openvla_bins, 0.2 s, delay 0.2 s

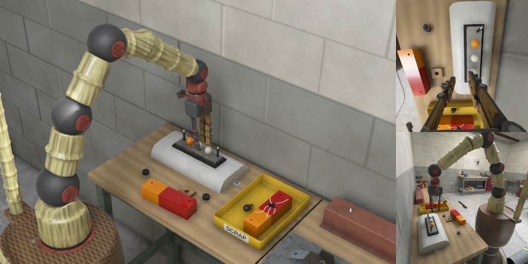R 12 32 2228, 7 84 53, 63 -45 63, 35. Camera 1460, 0 -82 -57

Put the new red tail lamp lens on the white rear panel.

105 153 106 114 135 113 148
